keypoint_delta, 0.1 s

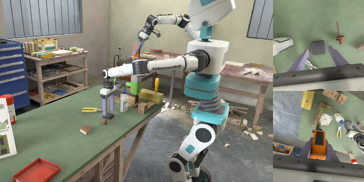R 6 294 1569, -40 91 13, -31 0 -95, 42. L -152 635 1310, 0 100 0, -40 0 -92, 80. Base. Camera 1429, 2 35 94, 100 -5 0

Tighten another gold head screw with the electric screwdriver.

R499507500498500492502500512 L499501500501499501501499501 B500500500
